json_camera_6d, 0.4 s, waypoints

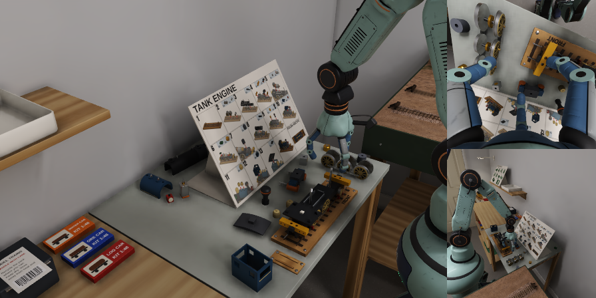R 304 21 1189, 11 82 57, -74 45 -51, 93, tips 0 -55 147, 47 27 147, -47 27 146. Base. Camera 744, -3 -85 -52
{"arm": {"position": [0.304, 0.021, 1.189], "rotation": [0.670, 0.362, -0.648, -0.735, 0.448, -0.509], "gripper": 0.093, "thumb": [0.000, -0.055, 0.147], "index": [0.047, 0.027, 0.147], "middle": [-0.047, 0.027, 0.146]}, "base": [0.000, 0.000, 0.000]}

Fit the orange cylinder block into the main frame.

{"arm": {"position": [0.279, 0.014, 1.203], "rotation": [0.170, 0.474, -0.864, -0.971, 0.231, -0.065], "gripper": 0.093, "thumb": [0.000, -0.055, 0.147], "index": [0.048, 0.027, 0.147], "middle": [-0.047, 0.026, 0.146]}, "base": [0.000, 0.000, 0.000]}
